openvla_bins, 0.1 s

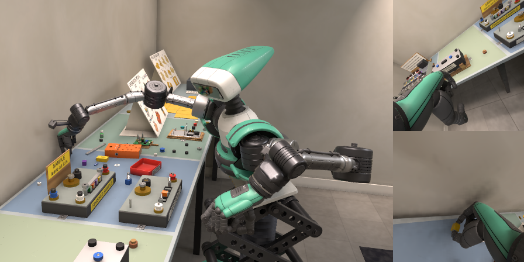R -531 96 1583, -4 95 32, -71 -26 66, 7, tips 15 31 124, 16 60 125, 6 44 70, -10 40 62, -21 39 56. L 69 232 862, -6 95 32, 100 5 4, 23, tips 16 -20 107, 17 -73 108, 6 -43 74, -10 -40 66, -22 -39 60. Base. Camera 663, 5 -94 -33

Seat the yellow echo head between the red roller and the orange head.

131 117 125 128 128 128 0 128 128 128 128 128 128 128 128 127 128 128 127 128 128 127 128 128 128 128 128 128 61 128 128 128 128 128 128 128 128 128 128 128 128 128 128 128 128 128 128
